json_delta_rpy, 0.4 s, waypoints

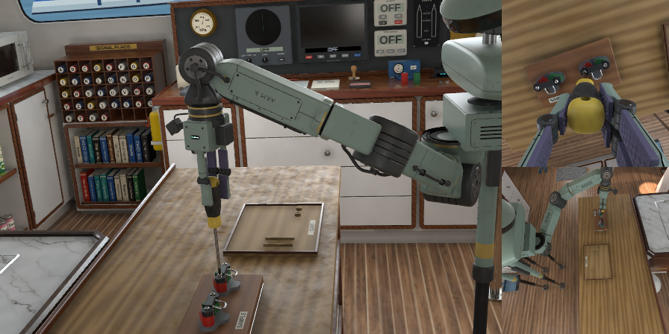R 733 237 245, 0 1 -100, -43 -90 -1, 31. Base. Camera 584 1419 685, 6 -95 -31, -100 -4 -7

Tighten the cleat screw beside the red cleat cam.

{"arm": {"position": {"x": -1.0, "y": 2.2, "z": -2.0}, "rotation": {"roll": -0.5, "pitch": 0.7, "yaw": -55.8}, "grip": 0.00}, "base": {"forward": -0.2, "left": 0.0, "turn_left": 0.0}}
